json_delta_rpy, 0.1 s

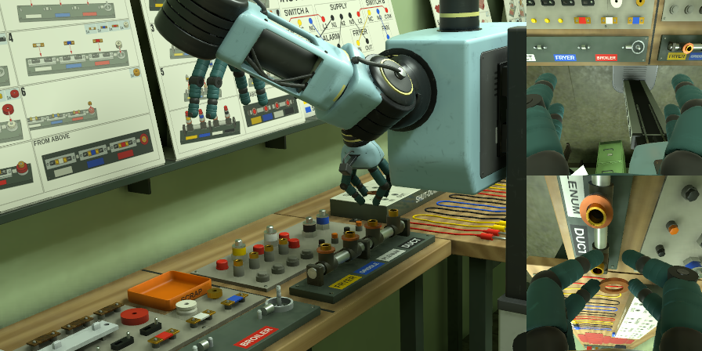R 382 -274 119, -1 -32 -95, 99 11 -5, 17, tips 19 -18 129, 19 15 129, -19 23 131, -19 -24 131. L 359 202 388, 0 0 -100, 0 -100 0, 112, tips 19 66 131, 19 -66 131, -19 -66 131, -19 66 131. Base. Camera -544 1279 597, 60 -77 -23, -79 -60 -5

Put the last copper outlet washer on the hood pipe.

{"right": {"position": {"x": -5.5, "y": -7.1, "z": -6.0}, "rotation": {"roll": -1.0, "pitch": -1.0, "yaw": -1.2}, "grip": 0.16}}
